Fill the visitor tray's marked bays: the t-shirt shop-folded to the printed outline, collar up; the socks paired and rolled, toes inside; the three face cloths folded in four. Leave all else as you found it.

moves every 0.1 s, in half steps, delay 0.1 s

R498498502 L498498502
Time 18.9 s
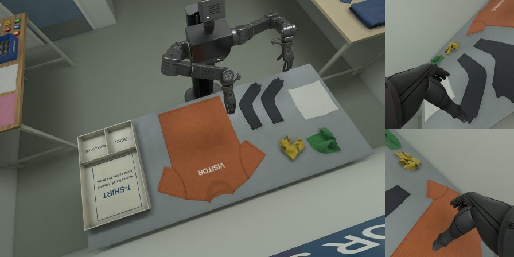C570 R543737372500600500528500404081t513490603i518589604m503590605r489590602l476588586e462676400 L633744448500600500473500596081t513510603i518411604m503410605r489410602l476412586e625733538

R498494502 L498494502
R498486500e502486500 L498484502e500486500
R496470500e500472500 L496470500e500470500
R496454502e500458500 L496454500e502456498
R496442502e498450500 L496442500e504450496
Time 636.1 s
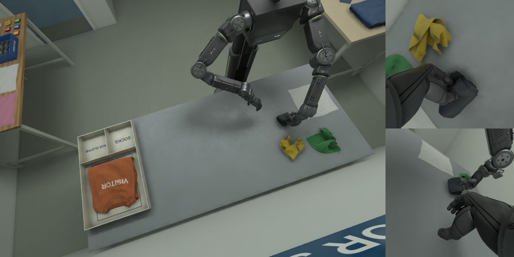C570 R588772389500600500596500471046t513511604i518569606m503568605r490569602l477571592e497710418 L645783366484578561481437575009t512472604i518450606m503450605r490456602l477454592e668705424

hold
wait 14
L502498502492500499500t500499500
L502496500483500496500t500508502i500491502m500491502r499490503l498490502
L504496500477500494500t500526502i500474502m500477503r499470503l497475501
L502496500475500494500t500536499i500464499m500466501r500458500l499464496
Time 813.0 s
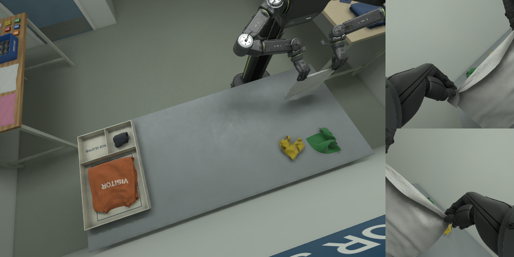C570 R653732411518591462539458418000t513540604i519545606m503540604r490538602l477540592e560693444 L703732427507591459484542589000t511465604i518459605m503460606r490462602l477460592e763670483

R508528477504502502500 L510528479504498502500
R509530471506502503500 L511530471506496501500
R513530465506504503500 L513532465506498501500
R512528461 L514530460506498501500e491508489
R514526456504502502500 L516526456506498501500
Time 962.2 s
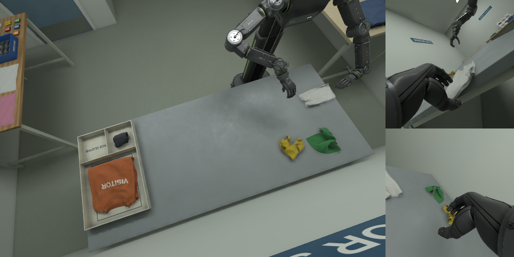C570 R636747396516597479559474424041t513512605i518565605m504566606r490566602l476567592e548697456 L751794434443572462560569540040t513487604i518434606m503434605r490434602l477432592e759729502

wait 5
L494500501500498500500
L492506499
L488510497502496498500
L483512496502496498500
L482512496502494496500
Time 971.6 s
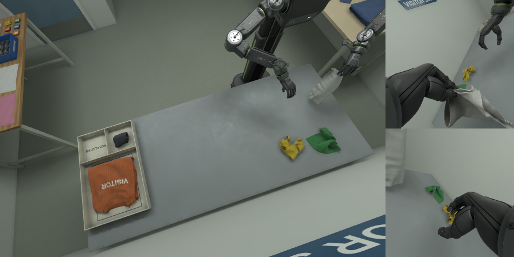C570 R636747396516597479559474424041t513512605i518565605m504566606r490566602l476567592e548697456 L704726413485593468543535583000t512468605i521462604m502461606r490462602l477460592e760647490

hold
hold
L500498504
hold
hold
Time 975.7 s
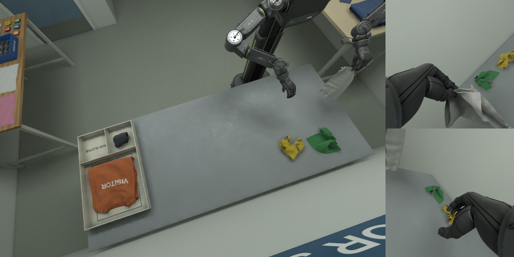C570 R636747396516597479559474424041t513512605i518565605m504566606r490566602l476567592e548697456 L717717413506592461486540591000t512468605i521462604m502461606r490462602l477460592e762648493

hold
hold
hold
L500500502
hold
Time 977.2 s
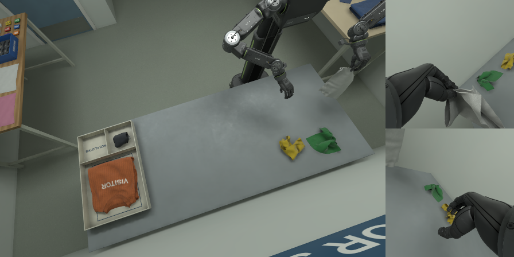C570 R631747395516597479559474424041t513512605i518565605m504566606r490566602l476567592e543697455 L714716411508591460481541589000t512468605i521462604m502461606r490462602l477460592e757649492

B499468500
B499463500
B499458500
B498455500
B498451500
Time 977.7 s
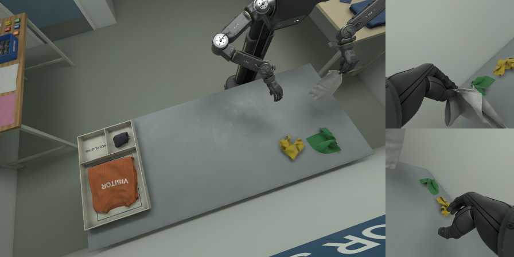C570 R613747390516597479559474424041t513512605i518565605m504566606r490566602l476567592e525697450 L696716407508591460481541589000t512468605i521462604m502461606r490462602l477460592e740649487

B498448500
B498444501
B498441500
B498439500
B498437500
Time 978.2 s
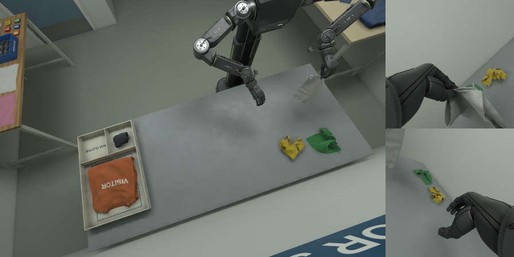C570 R585747383516597479560474424041t513512605i518565605m504566606r490566602l476567592e498697443 L668716400508591460481541589000t512468605i521462604m502461606r490462602l477460592e712649480

B497435500
B497433500
B498431500
B498430501
B497430501
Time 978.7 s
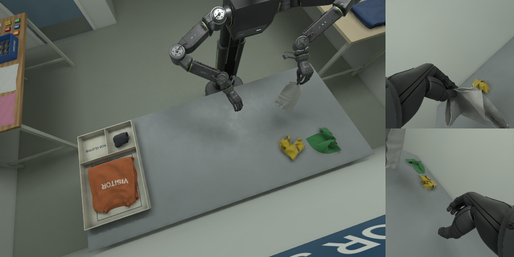C570 R551747375516596479559474424041t513512605i518565605m504566606r490566602l476567592e463697435 L634716392508591460481541589000t512468605i521462604m502461606r490462602l477460592e678649472

B497430500
B498430500
B498431500
B497432500
B497432500
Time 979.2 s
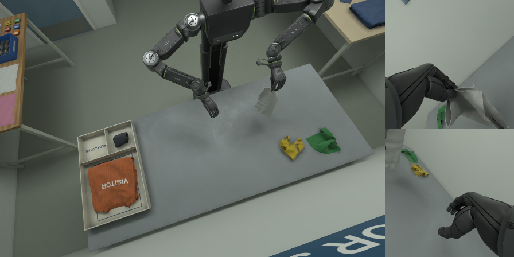C570 R515747365516596479560474424041t513512605i518565605m504566606r490566602l476567592e427697425 L597716382508591460481541589000t512468605i521462604m502461606r490462602l477460592e642649463

B498434500
B498436500
B497438500
B498440501
B498443501
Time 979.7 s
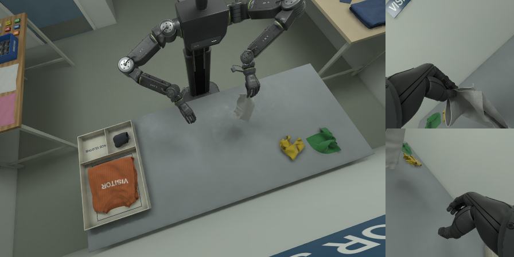C570 R481747357516597479560474424041t513512605i518565605m504566606r490566602l476567592e393697417 L563716373508591460481541589000t512468605i521462604m502461606r490462602l477460592e607649454

B498447500
B498450500
B498454500
B498457500
B499461500
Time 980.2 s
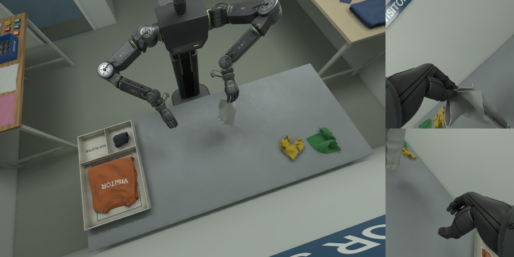C570 R454747350516596479560474424041t513512605i518565605m504566606r490566602l476567592e366697410 L536716367508591460480541589000t512468605i521462604m502461606r490462602l477460592e580649447

R502498504 B499466500
B499471500
B499475500
B499479500
B499484500
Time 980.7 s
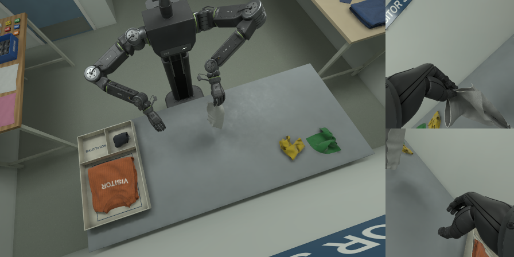C570 R437747346516596479560474424041t513512605i518565605m504566606r490566602l476567592e349697405 L519716362508591460481541589000t512468605i521462604m502461606r490462602l477460592e563649443

B500489500
hold
B500498500
B500496500
B500491500
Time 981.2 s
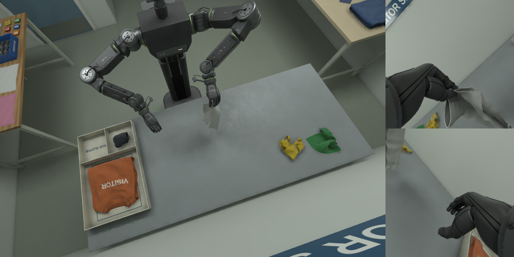C570 R432747344516597479560474424041t513512605i518565605m504566606r490566602l476567592e344697404 L514716361508591460481541589000t512468605i521462604m502461606r490462602l477460592e558649442

B499485500
B499480500
B499475500
B499471500
B499467500
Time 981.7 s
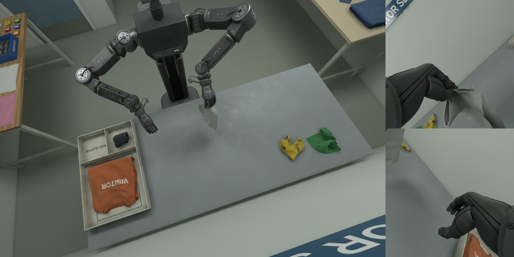C570 R424747342516597479560474424041t513512605i518565605m504566606r490566602l476567592e336697402 L506716359508591460480541589000t512468605i521462604m502461606r490462602l477460592e550649440

B499463500
B498458500
B498454499
B498451499
B498447500
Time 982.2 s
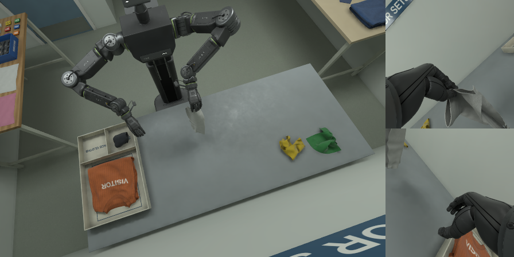C570 R404747337516597479560474424041t513512605i518565605m504566606r490566602l476567592e316697397 L487716354508591460480541589000t512468605i521462604m502461606r490462602l477460592e530649434

B498444500
B498441500
B498439499
L498498502 B497436500
B497434500
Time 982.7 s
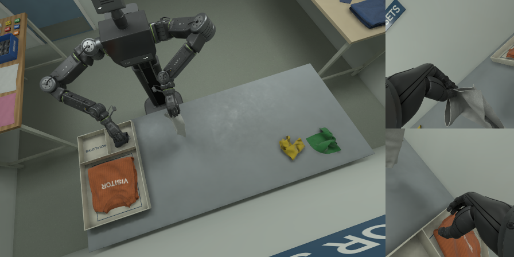C570 R377747331516597479560474424041t513512605i518565605m504566606r490566602l476567592e286697390 L460716347508591460481541589000t512468605i521462604m502461606r490462602l477460592e501649427

B497433500
B498432499
B498431499
B498430499
B497430500
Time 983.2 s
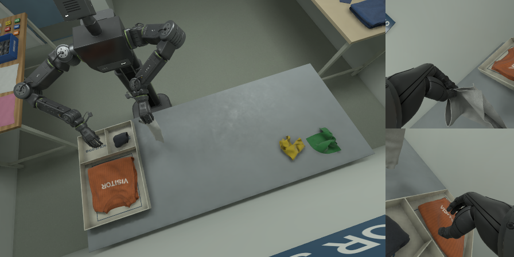C570 R339747321516596479559474424041t513512605i518565605m504566606r490566602l476567592e251697381 L421716338508591460481541589000t512468605i521462604m502461606r490462602l477460592e465649418

B497431500
B497431500
B497432499
B497433499
B498435499
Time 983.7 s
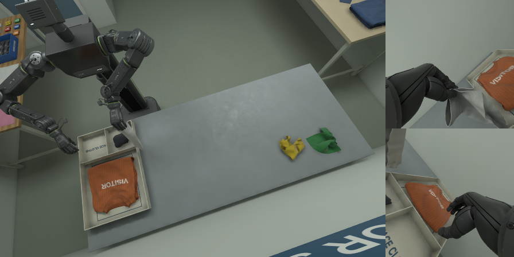C570 R302747312516596479559474424041t513512605i518565605m504566606r490566602l476567592e215697373 L385716329508591460481541589000t512468605i521462604m502461606r490462602l477460592e429649409

B498437500
B498440500
B498442500
B498445500
B498448500
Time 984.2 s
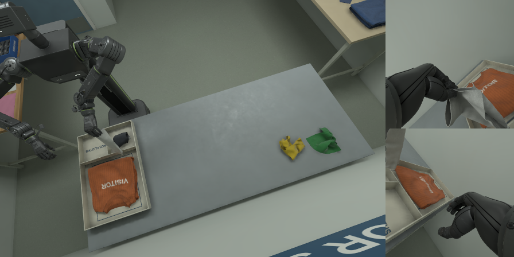C570 R270747304516596479559474424041t513512605i518565605m504566606r490566602l476567592e183697365 L352716320508591460481541589000t512468605i521462604m502461606r490462602l477460592e397649401

B498451499
B498455499
B498459500
B499464500
B499468500
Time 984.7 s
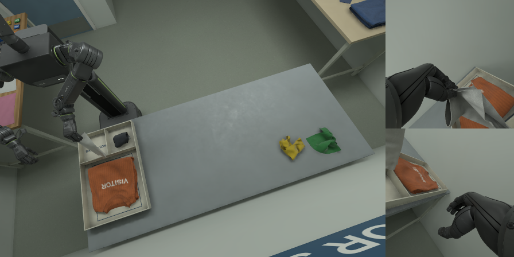C570 R245747298516596479559474424041t513512605i518565605m504566606r490566602l476567592e158697359 L327716314508591460481541589000t512468605i521462604m502461606r490462602l477460592e372649394

B499473500
B499477500
B499482500
B500487500
B500492500
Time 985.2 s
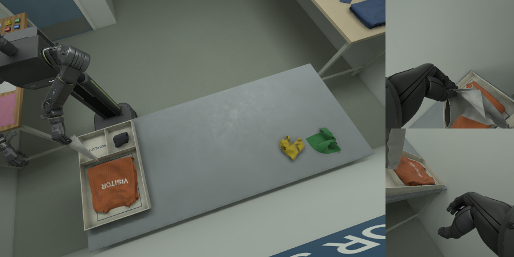C570 R231747295516596479559474424041t513512605i518565605m504566606r490566602l476567592e144697355 L314716311508591460481541589000t512468605i521462604m502461606r490462602l477460592e359649391

hold
hold
hold
hold
hold
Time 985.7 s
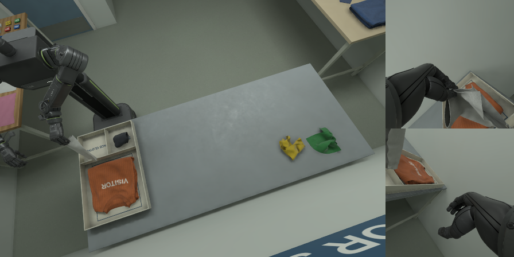C570 R230747294516597479559474424041t513512605i518565605m504566606r490566602l476567592e142697355 L312716310508591460481541589000t512468605i521462604m502461606r490462602l477460592e357649391

hold
hold
hold
hold
hold
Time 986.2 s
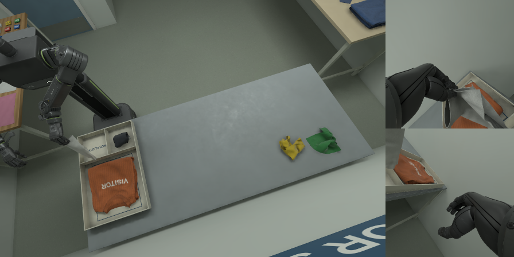C570 R229747294516597479559474424041t513512605i518565605m504566606r490566602l476567592e142697355 L312716310508591460481541589000t512468605i521462604m502461606r490462602l477460592e357649391

hold
hold
hold
hold
hold
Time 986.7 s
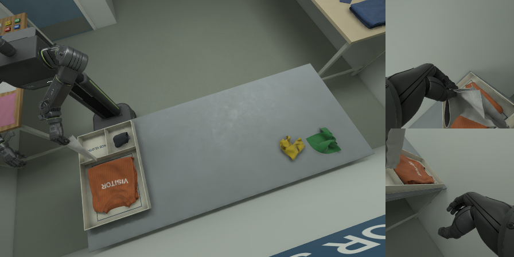C570 R229747294516597479559474424041t513512605i518565605m504566606r490566602l476567592e142697355 L312716310508591460481541589000t512468605i521462604m502461606r490462602l477460592e357649391

hold
hold
hold
hold
hold
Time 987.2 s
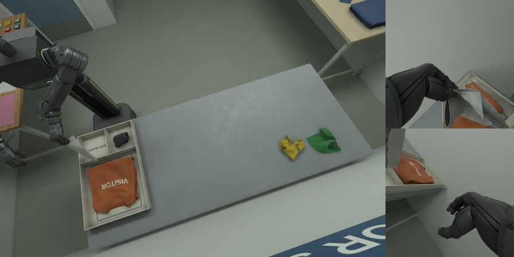C570 R230747294516597479559474424041t513512605i518565605m504566606r490566602l476567592e142697355 L312716310508591460481541589000t512468605i521462604m502461606r490462602l477460592e357649391

hold
hold
hold
hold
hold
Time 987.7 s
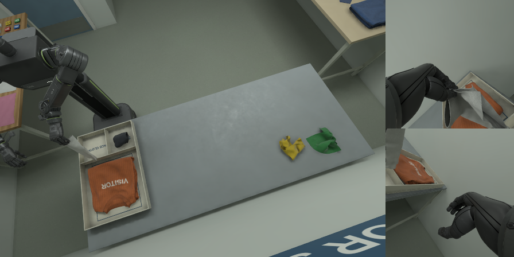C570 R230747294516597479559474424041t513512605i518565605m504566606r490566602l476567592e142697355 L312716310508591460481541589000t512468605i521462604m502461606r490462602l477460592e357649391

hold
hold
hold
hold
hold
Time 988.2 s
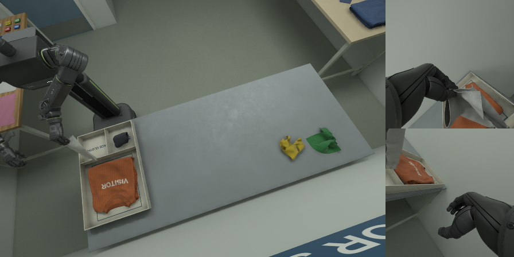C570 R230747294516597479559474424041t513512605i518565605m504566606r490566602l476567592e142697355 L312716310508591460481541589000t512468605i521462604m502461606r490462602l477460592e357649391

hold
hold
hold
hold
hold
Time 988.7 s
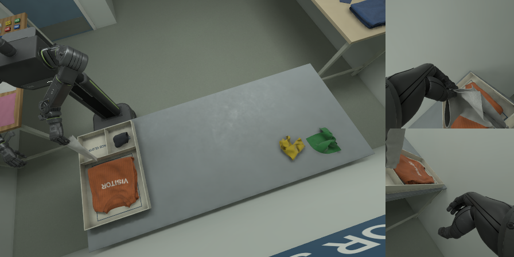C570 R230747294516597479559474424041t513512605i518565605m504566606r490566602l476567592e142697355 L312716310508591460481541589000t512468605i521462604m502461606r490462602l477460592e357649391

hold
hold
hold
hold
hold
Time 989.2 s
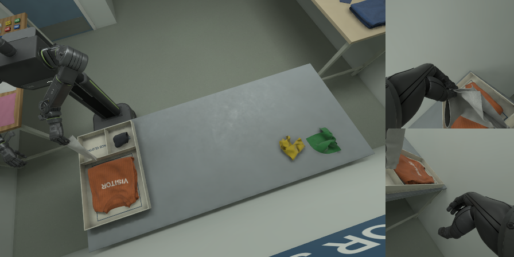C570 R230747294516597479559474424041t513512605i518565605m504566606r490566602l476567592e142697355 L312716310508591460481541589000t512468605i521462604m502461606r490462602l477460592e357649391

hold
hold
hold
R503498506498496498500 L500498504504500498500
R507498509498490498500 L500500504508498495500e497502494
R511498513498482496500 L498500504511498493500
